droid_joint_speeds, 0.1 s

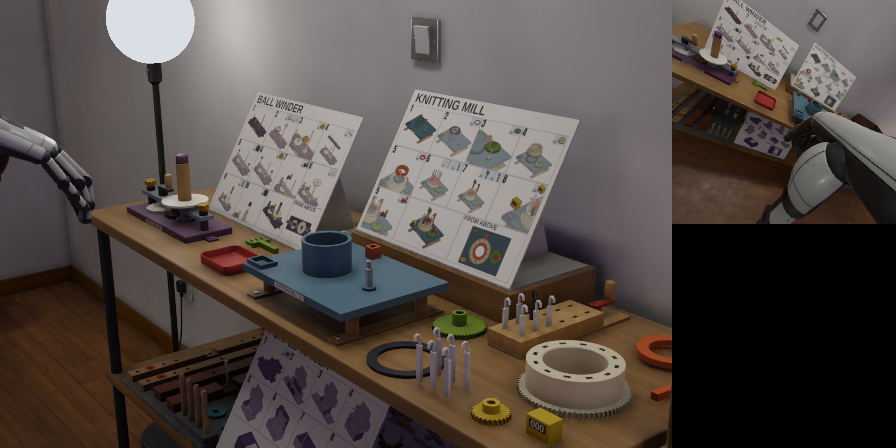R joints 43 -5 130 36 41 -88, 470 -221 183, 0 0 -100, 100 0 0, 136, tips 21 -16 175, 30 148 177, 6 149 178, -18 150 173, -40 147 146. Torso joints 481. Base. Camera 457 -1859 638, 30 91 -30, 95 -33 -2

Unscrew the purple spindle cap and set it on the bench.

[0.00, -0.01, 0.01, 0.00, 0.00, -0.01, 0.00, 0.000, 0.000, 0.000, 0.000, 0.000, 0.000, 0.000, 0.000, 0.000, 0.000, 0.000, 0.000, 0.000, 0.000, 0.000, 0.000, 0.187, -0.101, 0.21]
